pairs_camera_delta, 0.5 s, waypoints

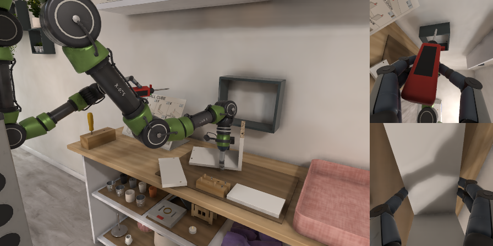R 177 158 1041, 13 75 65, 24 -66 71, 93, tips 0 -54 145, 12 56 146, -12 56 147. L -216 -153 1080, 97 16 19, 23 -86 -46, 35, tips 0 19 141, 12 -33 148, -12 -32 148. Base. Camera 1314, 1 -95 -30

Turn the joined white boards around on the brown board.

R: position x=-2 y=+15 z=+4 rotation rx=-22.1 ry=-20.7 rz=-5.8 grip=-15 thumb thumb_x=+0 thumb_y=+42 thumb_z=-6 index index_x=+0 index_y=-36 index_z=-3 middle middle_x=+0 middle_y=-35 middle_z=-3 | L: position x=+0 y=-1 z=-1 rotation rx=+0.0 ry=+0.0 rz=-0.1 grip=-14 thumb thumb_x=+0 thumb_y=-31 thumb_z=-19 index index_x=+0 index_y=+35 index_z=-11 middle middle_x=+0 middle_y=+34 middle_z=-11 | base forward=+0 left=-1 turn_left=+0.0
